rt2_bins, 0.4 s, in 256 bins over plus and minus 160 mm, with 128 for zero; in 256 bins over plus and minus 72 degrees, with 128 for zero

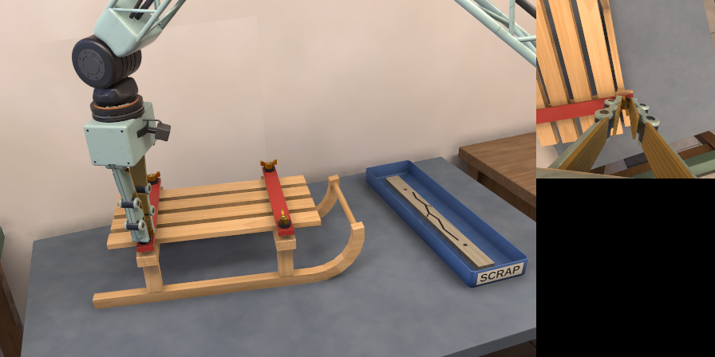R 784 451 192, 0 -1 -100, -66 75 -1, 17. Base. Camera -97 773 764, 72 -52 -47, -61 -79 -5

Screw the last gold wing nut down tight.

0 128 128 128 128 128 182 186 128 128 128
